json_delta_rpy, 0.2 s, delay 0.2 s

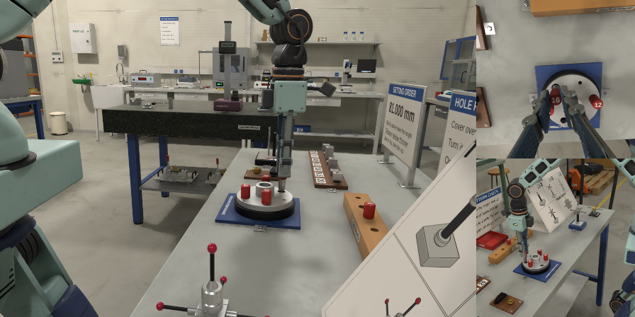R 509 235 97, 1 0 -100, 9 -100 0, 18. Base. Camera 440 -460 301, -4 96 -26, 100 5 2

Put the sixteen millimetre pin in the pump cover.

{"arm": {"position": {"x": 0.1, "y": 0.1, "z": -4.3}, "grip": 0.00}}
